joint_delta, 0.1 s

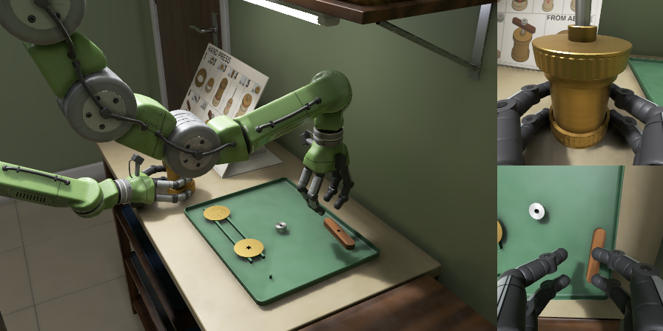R joints 21 18 22 62 134 128 133, 543 -370 92, -1 1 -100, 94 -33 -1, 27, tips 18 -22 147, 18 22 146, -18 21 146, -18 -21 146. L joints -35 -13 -8 85 55 32 27, 484 39 32, 96 -18 -20, -18 -98 1, 58, tips 18 36 146, 18 -37 147, -18 -43 146, -18 42 146. Torso joints 755. Base. Camera -255 -856 683, 66 58 -47, 65 -76 -3

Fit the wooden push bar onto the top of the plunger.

R540562440452547419579501t500500500i500501500m500501500r500499500 L499500499499497502502486t500483497i500527493m500528494r500472495 B500500500
